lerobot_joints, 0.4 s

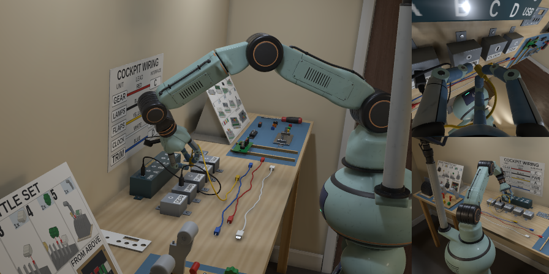R joints -19 58 65 -27 87 146, 522 71 95, -32 -58 -75, -32 -68 66, 17, tips 0 -24 147, 13 5 145, -12 4 145. Torso joints 319. Base. Camera 95 1558 636, 24 -93 -29, -96 -27 7
{"j1.pos": -19.4, "j2.pos": 57.5, "j3.pos": 65.3, "j4.pos": -27.1, "j5.pos": 87.0, "j6.pos": 145.6, "grip.pos": 12, "thumb_x.pos": 0.0, "thumb_y.pos": -24.5, "thumb_z.pos": 146.8, "index_x.pos": 12.6, "index_y.pos": 4.6, "index_z.pos": 145.2, "middle_x.pos": -11.5, "middle_y.pos": 3.7, "middle_z.pos": 144.8, "t1.pos": 318.5, "forward.pos": 0.0, "left.pos": 0.0, "turn_left.pos": 0.0}

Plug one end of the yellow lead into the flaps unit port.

{"j1.pos": -19.6, "j2.pos": 59.4, "j3.pos": 63.9, "j4.pos": -27.1, "j5.pos": 86.6, "j6.pos": 146.0, "grip.pos": 2, "thumb_x.pos": 0.0, "thumb_y.pos": -24.5, "thumb_z.pos": 146.8, "index_x.pos": 2.5, "index_y.pos": 4.9, "index_z.pos": 140.8, "middle_x.pos": -1.6, "middle_y.pos": 2.8, "middle_z.pos": 140.2, "t1.pos": 318.5, "forward.pos": -0.1, "left.pos": 0.0, "turn_left.pos": 0.0}
